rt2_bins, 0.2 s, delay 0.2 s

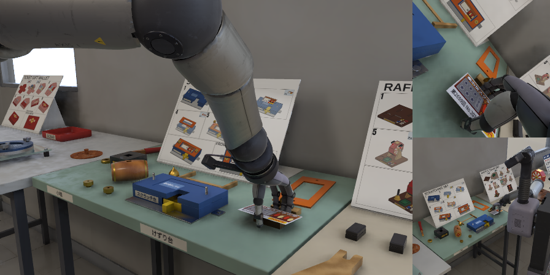R 402 -478 16, 4 -1 -100, 94 -34 4, 60, tips 13 4 104, 17 76 105, 3 77 105, -10 75 102. Base. Camera -269 -594 315, 92 34 -20, 34 -94 -2

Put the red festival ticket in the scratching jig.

0 128 128 128 128 128 128 85 128 129 128 128 127 128 128 127 128 128 125 128 128 128 128
